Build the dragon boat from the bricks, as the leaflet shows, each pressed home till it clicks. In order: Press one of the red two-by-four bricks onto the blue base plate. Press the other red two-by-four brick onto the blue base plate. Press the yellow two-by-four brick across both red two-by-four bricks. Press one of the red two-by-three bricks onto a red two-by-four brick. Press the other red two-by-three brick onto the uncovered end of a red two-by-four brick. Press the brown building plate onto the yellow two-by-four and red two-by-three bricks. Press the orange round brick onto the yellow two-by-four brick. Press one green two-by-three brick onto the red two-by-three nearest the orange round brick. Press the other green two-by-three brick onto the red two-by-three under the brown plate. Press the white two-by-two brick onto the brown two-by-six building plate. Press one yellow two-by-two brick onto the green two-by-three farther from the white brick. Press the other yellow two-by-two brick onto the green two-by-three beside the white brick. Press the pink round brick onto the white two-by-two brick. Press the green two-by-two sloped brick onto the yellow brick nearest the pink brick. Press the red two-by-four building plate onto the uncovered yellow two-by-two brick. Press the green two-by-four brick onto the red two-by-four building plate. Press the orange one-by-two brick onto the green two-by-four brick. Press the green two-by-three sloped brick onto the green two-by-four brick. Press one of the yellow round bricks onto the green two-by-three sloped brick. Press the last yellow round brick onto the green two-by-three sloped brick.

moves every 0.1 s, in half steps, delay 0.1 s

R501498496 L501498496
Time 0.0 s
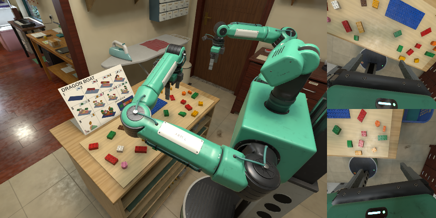C541 R583622504500600501546500589110e676576500 L515630434500600500546500589110e481602353

B501502505
B503506517
B506512533
B509518547
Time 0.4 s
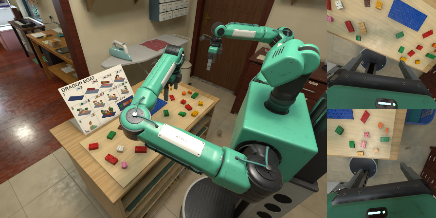C541 R577622501500600500543500590110e671576501 L511630430499600499542501591110e480602349

B512522558
R499496496 B513524564
B512524566
B511523564
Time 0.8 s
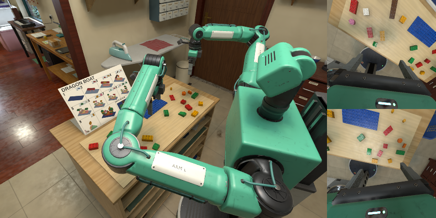C541 R541622485500600500526500597110e638576502 L490630402500600500525500597110e475602320

B510521556
B509517545
B506511529
B502505514
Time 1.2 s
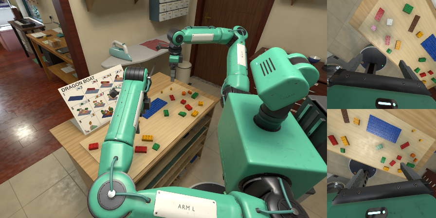C541 R516622466500600501510499599110e606577497 L478630376500600500510500600110e476602290

hold
hold
hold
hold
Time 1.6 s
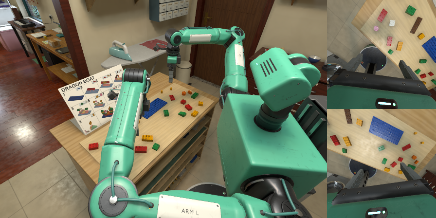C541 R515622465500600500509500600110e601577496 L478630375500600500509501600110e477602286

hold
hold
hold
hold
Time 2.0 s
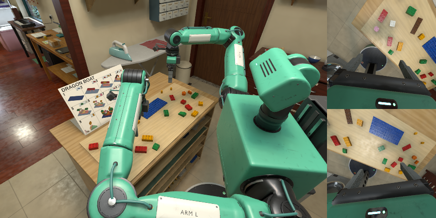C541 R514622465500600500509500600110e601576496 L477630375500600500508500600110e477602286

hold
hold
R502498498
R504500501500502500500
R507504504498504502500
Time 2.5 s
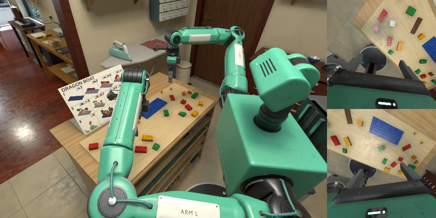C541 R514622465500600500509500600110e601576496 L477630375500600500509500600110e477602286

R509510506498504502500
R509514508496506501500
R511516508494508501500
R511520508494508501500
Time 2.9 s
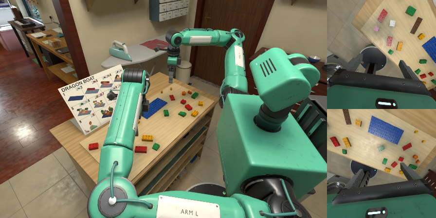C541 R515624466499600498513502599110e603581498 L477630375500600500509500600110e477602286

R511524506494508501500e506540513
R509530504494508501500e503548515
R506534501492508500500e499556516
R503536496492508498500e493558517
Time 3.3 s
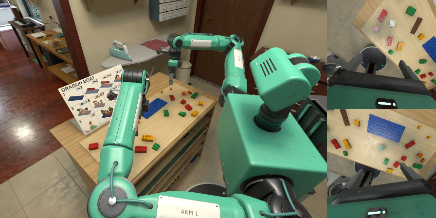C541 R517630468498600492519508598110e606590501 L477630375500600500509500600110e477602286

R500536490492506498500e489558516
R495538483492504498500e480564517
R490538478492502498500e471564515
R485536471494500499500e462566515
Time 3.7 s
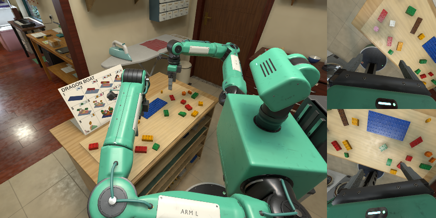C541 R516639467498599486524514596110e604602504 L477630375500600500509500600110e477602286

R482532466496498499500e457560512
R480530459496496499500e451550511
R478528455498494500500e446546506
R476522455500494500500e440538502 Le502500502
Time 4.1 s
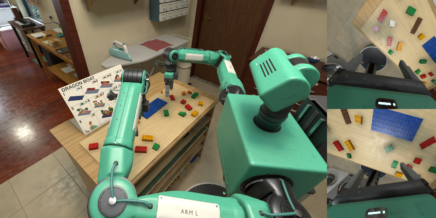C541 R512647460500598481523518596110e595615507 L477630375500600500509500600110e477602286

R476516455502494498500e436530502
R477510453504492499500e435518497 Le502500502
R479510453506490501500e440510496
R478504455508490502500e434506493
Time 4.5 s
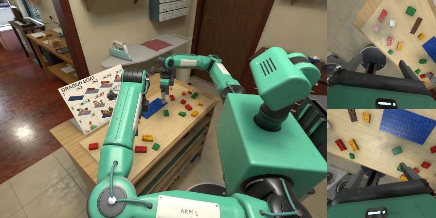C541 R506652450501598483518517597110e582621507 L477630375500600500509500600110e477602286

R481502460510492500500e440496494
R485500464510494502500e447488491
R486498469510494502500e453488493
R489498471510494502500e455490491
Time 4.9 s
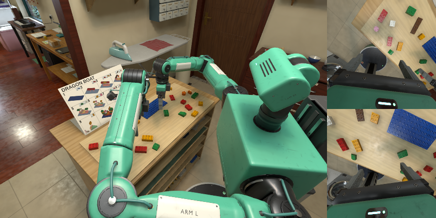C541 R502653442502599490512510599110e569621505 L477630375500600500509500600110e477601286

R491496476510494502500e463488491 Le500502502
R493496482508496502500e471484490
R495496485506496501500e477488493
R496496487506498501500e479492494
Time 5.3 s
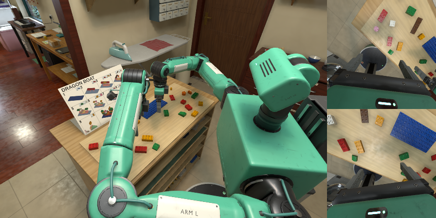C541 R499653437501600497508503600110e561618503 L477630375500600500509500600110e477601286

R498496491
hold
hold
hold
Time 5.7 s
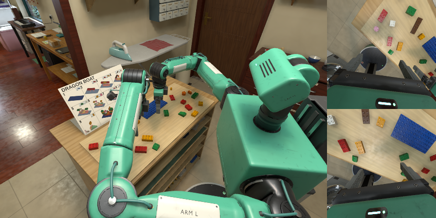C541 R498652435501600500507500600110e558616503 L477630375500600500509500600110e477602286

hold
R503496496
R505496495
hold
hold
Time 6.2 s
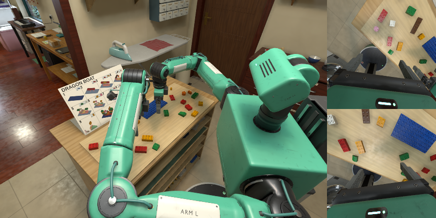C541 R499652435501600500507500600110e558616503 L477630375500600500509500600110e477602286

hold
R496490489502498502460 L505500487e501490486
R489486473502498502460 L508502471e505472466
R477510451500498502460 L512502447502498500500e509460443
R467538432500498500476 L517504426502496500500e510472427
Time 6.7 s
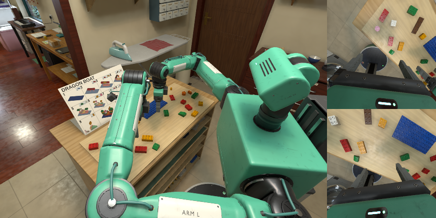C541 R497651432500600500506500600074e555615502 L478631372500600500508500600110e477598282

R464552424 L520508410500496500500e509496412
R464554424500498500500 L522510400500496498500e512512407
R464554426 L524510397500496498500
R464554424500498502500 L525510395500494500500
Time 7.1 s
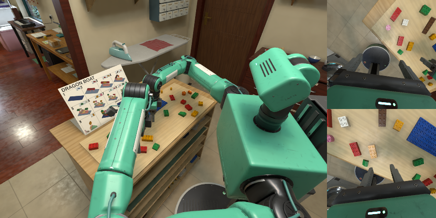C541 R489661417500600500505500600050e538619494 L482633354500600501506499600110e480596263

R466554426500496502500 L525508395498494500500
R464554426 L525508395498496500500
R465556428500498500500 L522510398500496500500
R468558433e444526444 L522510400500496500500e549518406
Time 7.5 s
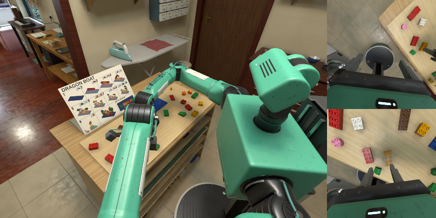C541 R480674401500600500503500600050e523625483 L487635331499600500502500600110e487600240

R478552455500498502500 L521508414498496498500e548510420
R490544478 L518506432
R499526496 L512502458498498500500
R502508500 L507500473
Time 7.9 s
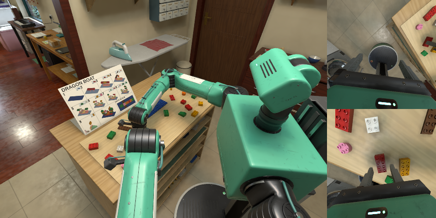C541 R475686390500600501501499600050e514631474 L491637312500600501499499600110e497603222

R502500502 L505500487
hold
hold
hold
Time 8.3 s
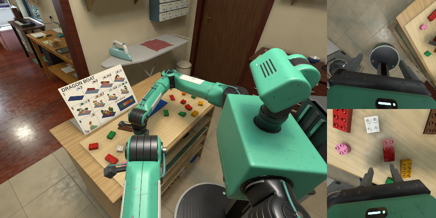C541 R475687390500600500501500600050e514631474 L492638308500600500498500600110e500604219

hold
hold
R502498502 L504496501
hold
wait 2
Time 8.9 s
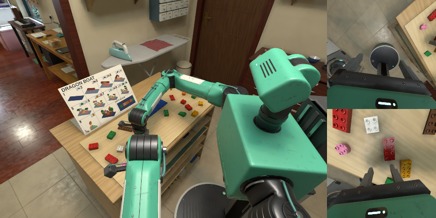C541 R475687390499600500501500600050e514631474 L492637308500600500498500600110e500604219

R495484505
R483472513500502500500
R458476528500506500500
R439490541500506500500
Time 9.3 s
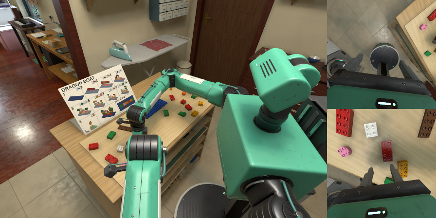C541 R472684392500600500503500600050e515630475 L492637308500600500498500600110e500604219

R450512535500506500500
R474526519
R493522507
R500508500
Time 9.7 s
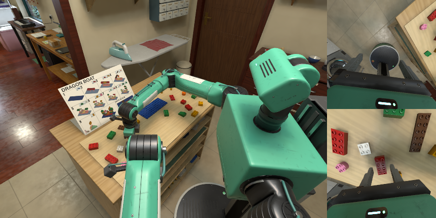C541 R462687399500600500506500600050e515631475 L492638308500600500498500600110e500604219

hold
hold
R504508499
R505516497
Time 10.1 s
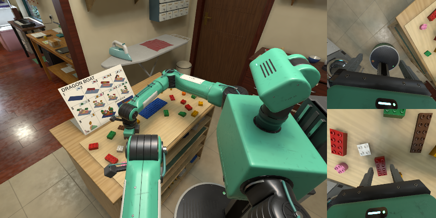C541 R462688399500600500506500600050e515631475 L492637308500600500498500600110e500604219

R505522497e498504498
R502524498
R502516500
R502508500
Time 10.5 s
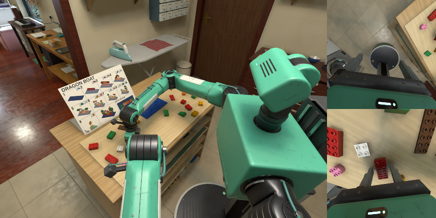C541 R463693398500600500506500600050e515632475 L492637308500600500498500600110e500604219

hold
hold
R502500500500502500471
hold
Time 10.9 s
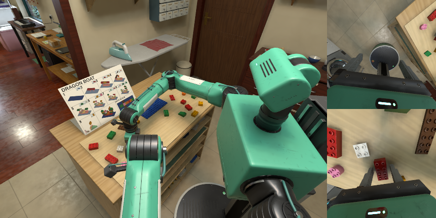C541 R463693398500600500506500600050e515633475 L492637308500600500498500600110e500604219

hold
hold
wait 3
R502498500500498500514
R502498500500498500508
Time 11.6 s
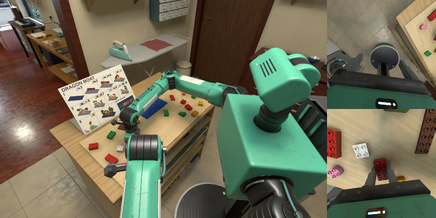C541 R463694398500600500507500600030e515633475 L492637308500600500498500600110e500604219

hold
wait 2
R502496500
R502492500
hold
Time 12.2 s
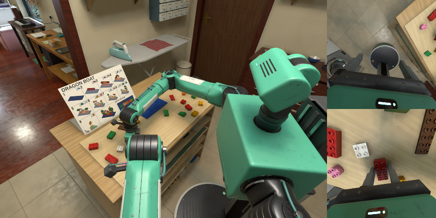C541 R463693398500600500506500600038e515633475 L492637308500600500498500600110e500604219

hold
R502498498500502500482
hold
hold
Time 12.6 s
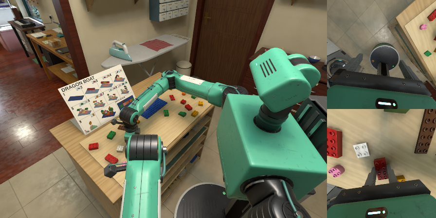C541 R463693398500600500507500600030e515633475 L492637308500600500498500600110e500604219

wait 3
R502476500
R503454505500496500500
R509450534500484502500
R517458569500470500500
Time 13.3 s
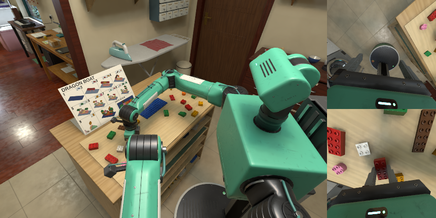C541 R463688399500600500506500600030e515631475 L492637308500600500498500600110e500604219

R523476592500466500500
R523490602500464500500e570486559
R525498603500464500500e571486553
R525498601500466500500
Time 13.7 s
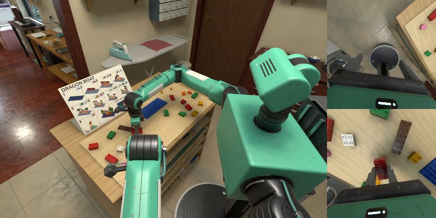C541 R467683417499600500481500598030e529627488 L492637308500600500498500600110e500604219

R525500603502464500500
R525498603502464500500
R523498602500466500500
R523498600500466500500
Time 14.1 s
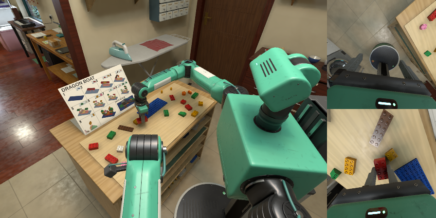C541 R472683440499600500455500589030e546625498 L492637308500600500498500600110e500604219

R525498603502464500500
R525500601502464500500
R522502594500466500500
R519506579500472500500
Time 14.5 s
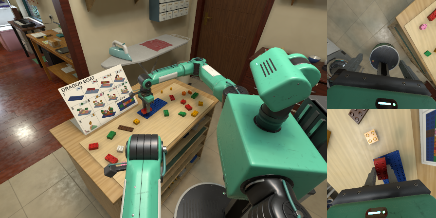C541 R478683463499600500432500574030e562624504 L492637308500600500498500600110e500604219

R513518549502480500500
R506526520502490500500
R503520505502496500500
R502508498e492498498
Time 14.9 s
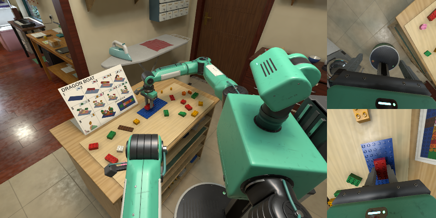C541 R480687475500600500422500562030e569624505 L492637308500600500498500600110e500604219

Re492496498
R500496498500500500500
hold
hold
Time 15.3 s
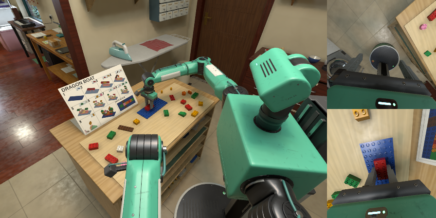C541 R480688476499600500421499562030e568624505 L492637308500600500498500600110e500604219

R502498498
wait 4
R501496496
hold
hold
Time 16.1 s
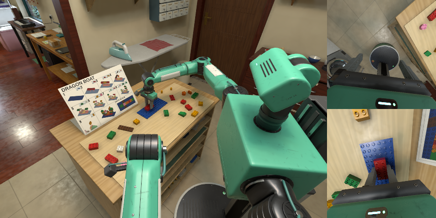C541 R480688475500600500421500562030e568624505 L492637308500600500498500600110e500604219

R502498498
hold
R504502499
R507508497
R505510495500502498500
R503508496
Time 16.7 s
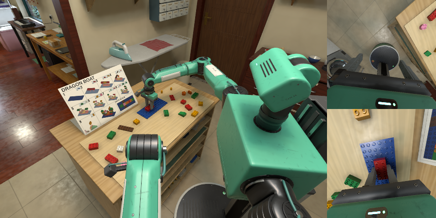C541 R481690475500600500422500562030e569624505 L492637308500600500498500600110e500604219

R502504498
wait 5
R502502500
R504502503
hold
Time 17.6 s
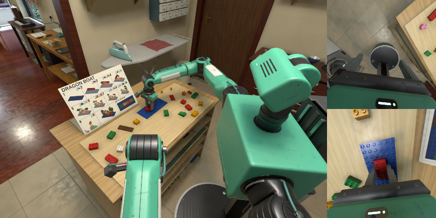C541 R481690475501600500422500563030e568624505 L492637308500600500498500600110e500604219

R504504503
R502518502
R502530500
R502534500
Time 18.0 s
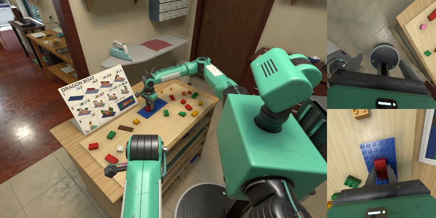C541 R481690475500600501422500562030e568624505 L492637308500600500498500600110e500604219

hold
hold
hold
R502512500 L500498502
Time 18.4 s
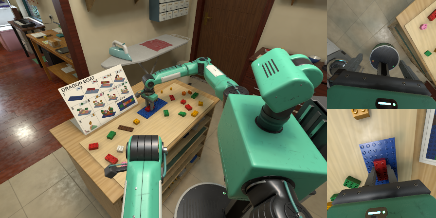C541 R481691475500600500422500563030e568624505 L492638308500600500498500600110e499604219

R502496500
R502494500
hold
R504494499
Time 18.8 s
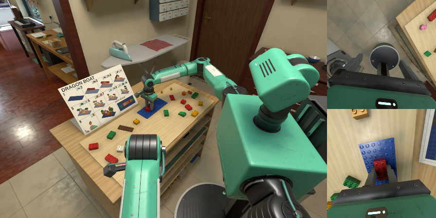C541 R481691475501600500422501562030e568624505 L492638308500600500498500600110e500604219

R502498498
R502502498
R502504498
hold
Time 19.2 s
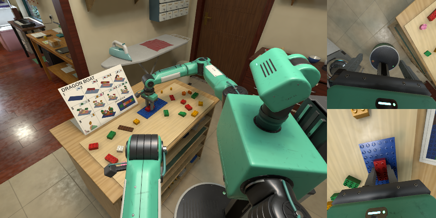C541 R481691475501600500422500562030e568624505 L492637308500600500498500600110e500604219

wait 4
R500500498
R500498498500500500514
hold
hold
hold
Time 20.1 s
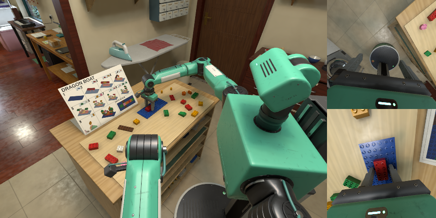C541 R481691475501600500422500562044e568624505 L492637308500600500498500600110e500604219

R502494498
R500474498
R500458498500500502500
R502468498
